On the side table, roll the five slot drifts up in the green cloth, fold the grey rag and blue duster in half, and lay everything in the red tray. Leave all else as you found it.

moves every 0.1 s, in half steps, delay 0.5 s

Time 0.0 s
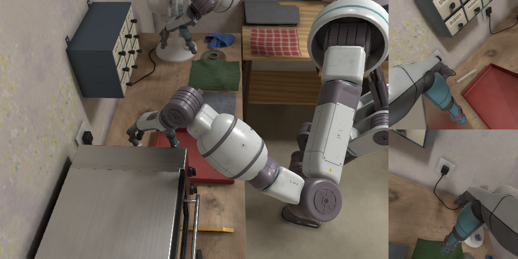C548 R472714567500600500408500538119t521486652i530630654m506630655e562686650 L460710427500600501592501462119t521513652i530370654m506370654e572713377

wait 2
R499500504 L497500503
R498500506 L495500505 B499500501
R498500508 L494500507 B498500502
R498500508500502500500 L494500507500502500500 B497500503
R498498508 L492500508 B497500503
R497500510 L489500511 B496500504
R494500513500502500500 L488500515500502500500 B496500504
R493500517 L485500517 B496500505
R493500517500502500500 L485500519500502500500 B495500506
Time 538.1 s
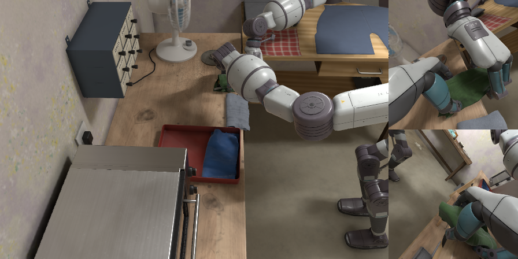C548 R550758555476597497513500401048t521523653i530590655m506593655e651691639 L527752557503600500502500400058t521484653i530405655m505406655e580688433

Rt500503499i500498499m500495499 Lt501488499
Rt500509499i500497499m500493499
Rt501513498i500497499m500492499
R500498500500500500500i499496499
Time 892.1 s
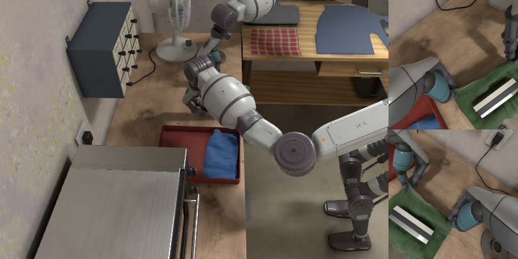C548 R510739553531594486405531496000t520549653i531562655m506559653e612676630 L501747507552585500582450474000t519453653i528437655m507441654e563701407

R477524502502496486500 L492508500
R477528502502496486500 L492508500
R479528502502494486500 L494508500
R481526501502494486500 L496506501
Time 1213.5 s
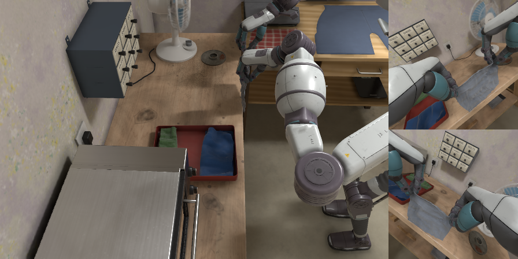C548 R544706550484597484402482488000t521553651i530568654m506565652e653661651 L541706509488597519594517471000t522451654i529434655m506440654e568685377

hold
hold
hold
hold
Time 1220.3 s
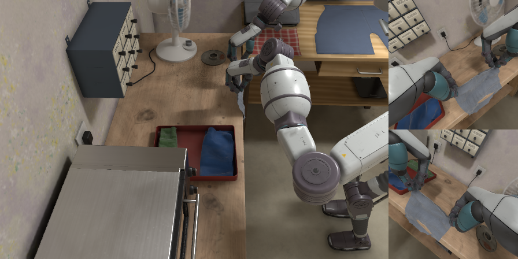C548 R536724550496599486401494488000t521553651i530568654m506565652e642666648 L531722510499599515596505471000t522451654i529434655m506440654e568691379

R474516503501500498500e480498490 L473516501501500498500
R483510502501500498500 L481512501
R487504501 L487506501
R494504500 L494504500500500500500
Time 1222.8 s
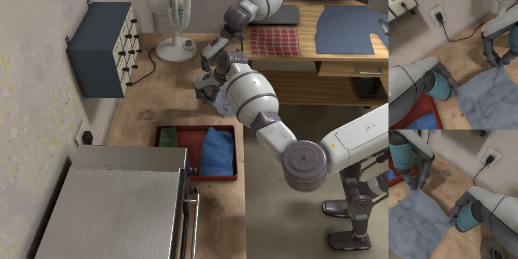C548 R511739552512599488401510488000t521553651i530568654m506565652e619671636 L504738513514599510595490471000t522451654i529434655m506440654e564692390

R508500500499500504500 L511500499
R515502500498500506500 L518502496501500504500
R519502499498498508500 L523500498502500509500
R525502499499498510500 L528502497503500511500
R527502499499500510500 L532502498503500511500
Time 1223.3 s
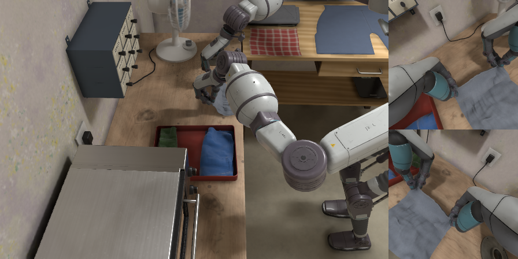C548 R511739552512599488401510488000t521553651i530568654m506565652e620671637 L504737513514599510595490471000t522451654i529434655m506440654e565693390

R525502499497500510500 L530504496504500509500
R521502498498500508500 L526502497502500507500
R517502498498500506500 L519502499501500504500
R510502501499500504500e512494508 L513502499501500504500e502498492
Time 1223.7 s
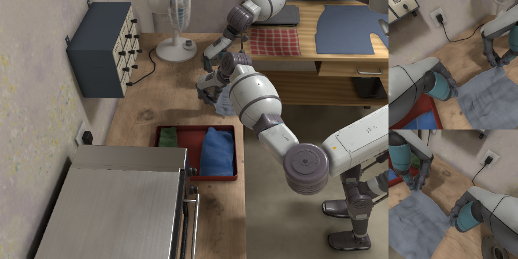C548 R514739552507599487401505487000t521553651i530568654m506565652e624672639 L508738512509599512596495471000t522451654i529434655m506440654e567695386

R506502500
hold
hold
hold
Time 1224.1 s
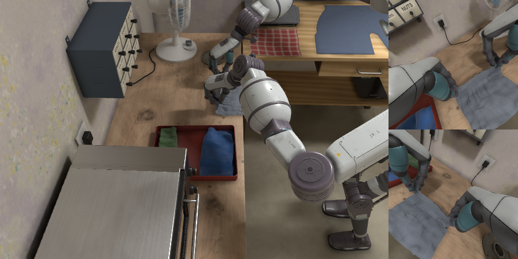C548 R519739551500599486401498487000t521553651i530568654m506565652e630673642 L514738511502599514596502472000t522451654i529434655m506440654e569697383

hold
R504500499499500504500 L506500500501500502500
R511500499500500508500 L513500497502500507500
R518502496499500512500 L520502495501500511500
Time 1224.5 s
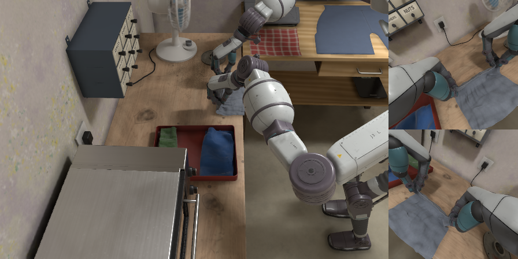C548 R520739551499599486401497487000t521553651i530568654m506565652e630672642 L515738511501599515596504472000t522451654i529434655m506440654e569697382

R522500496498500516500 L524502494502502515500
R530502496497500520500 L531504494505502518500
R535504495496500522500 L535506493507500521500
R536510495498500522500 L539510494507500521500
R535514495498500522500 L536514495505500520500e524526480
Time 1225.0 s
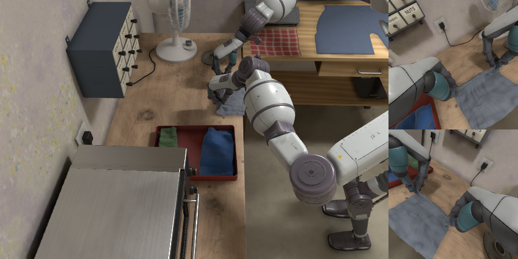C548 R521740551495599485401493487000t521553651i530568654m506565652e633673643 L516738511497599516596507472000t522451654i529434655m506440654e571698380

R530518496497498520500 L535520495504500518500e524526482
R528520497497498518500 L532522498504500518500e525530484
R525524499498500516500 L530526498506500516500e528532487
R523526498496500514500 L526526497504500516500
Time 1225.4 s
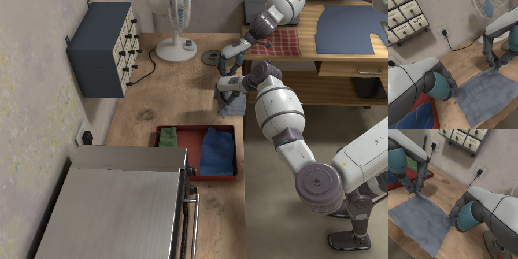C548 R527740550481597484403479488000t521553651i530568654m506565652e642676646 L522739510484597520594521472000t522451654i529434655m506440654e576703375

R517524498497500510500 L519526497503500511500
R511522499498500506500 L513524499502500507500
R506518500499500504500 L506520500501500504500
R502514501 L504516501
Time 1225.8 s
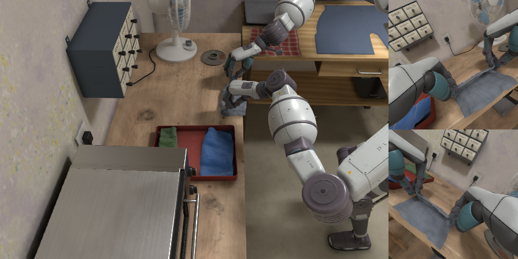C548 R532744549467593482407465488000t521553651i530568654m506565652e650680648 L529742509471593523590534473000t522451654i529434655m506440654e581709372

R502506501501500502500 L502508501
R500502500
hold
hold
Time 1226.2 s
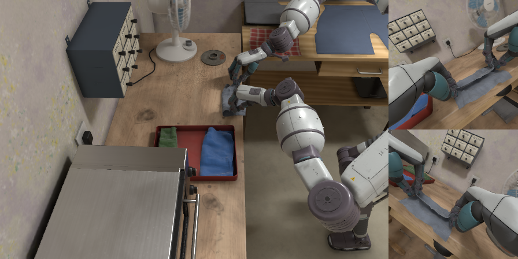C548 R536748549461590481410459488000t521553651i530568654m506565652e653683648 L532747509465590525587541474000t522451654i529434655m506440654e585714371

hold
R500502500 L500502500
R500506500 L500506500
R500510500 L500510500
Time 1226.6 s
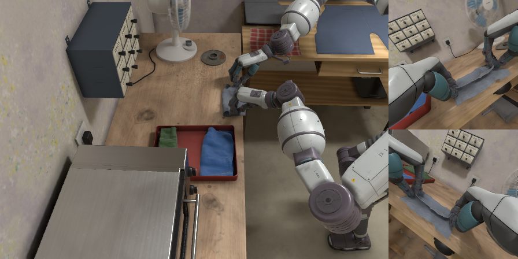C548 R536750549460590481410458488000t521553651i530568654m506565652e654683648 L533749509464590525587542474000t522451654i529434655m506440654e586715371

R500510500 L500510500
R500508500 L500508500
hold
hold
hold
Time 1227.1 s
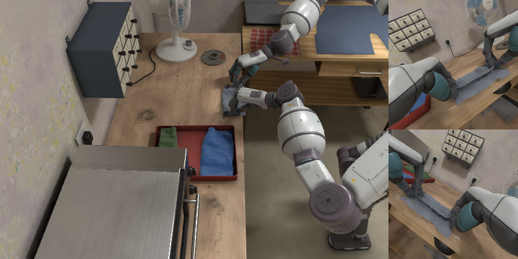C548 R536751549460590481410458488000t521553651i530568654m506565652e654684648 L533750509464590525587542474000t522451654i529434655m506440654e586715371

hold
L500502500
R500502500
R500504500 L500504500
hold
R500502500 L500504500
R501504498
